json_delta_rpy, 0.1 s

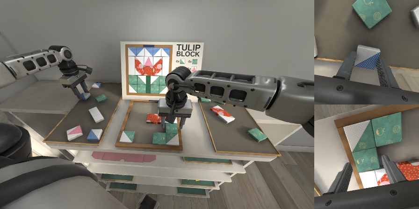R 393 125 40, 0 0 -100, -43 90 0, 61. L 348 629 45, 0 0 -100, -94 -34 0, 43. Base. Head 29 42. Camera 113 41 410, 65 36 -67, 48 -87 0

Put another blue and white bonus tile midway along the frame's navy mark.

{"right": {"position": {"x": 3.7, "y": -9.5, "z": 6.0}, "rotation": {"roll": -0.3, "pitch": 0.6, "yaw": -1.8}}, "left": {"position": {"x": 4.0, "y": -9.8, "z": 4.6}, "rotation": {"roll": 0.0, "pitch": -0.1, "yaw": 5.1}, "grip": 0.29}}
